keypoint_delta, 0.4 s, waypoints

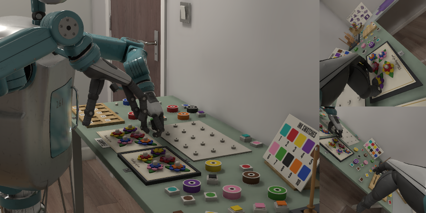R -98 301 993, 0 100 0, 91 0 41, 96, tips 15 -12 123, 21 106 124, 4 106 125. L -24 496 1432, -1 100 1, -60 -2 80, 13, tips 17 -27 106, 17 -66 108, 7 -43 74. Base. Camera 564, 0 27 96, 100 0 0

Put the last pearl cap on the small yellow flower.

R500500500 L541498616487499494497501520t500499500i500500500m500500500
